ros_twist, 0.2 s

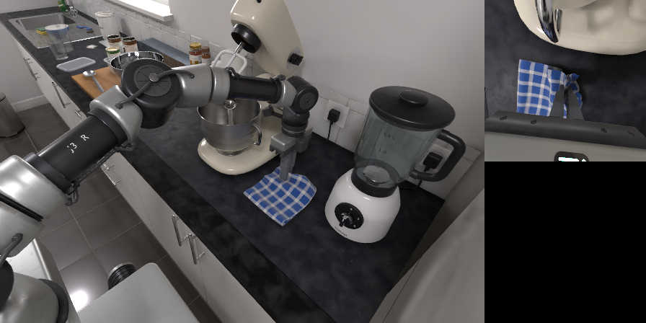R 690 5 947, 0 0 -100, 100 0 0, 6. Camera 183 -325 1521, 52 54 -66, 73 -68 1

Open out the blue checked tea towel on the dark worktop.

twist: {linear: {x: 0.000, y: 0.000, z: 0.000}, angular: {x: 0.00, y: 0.00, z: 0.00}}
gripper: {position: 0.016}
